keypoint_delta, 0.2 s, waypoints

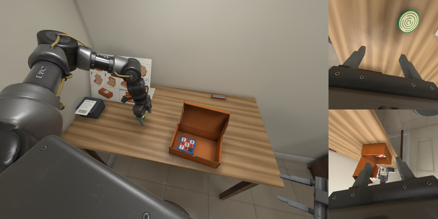R 395 511 97, -55 68 48, -43 27 -86, 60. L -100 594 455, 10 99 -5, 33 1 95, 84. Base. Head 27 49. Camera 687, 0 76 65, 100 0 0

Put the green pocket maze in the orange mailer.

R501500501499500499499500499 L453512563501500501502501501 B500500500
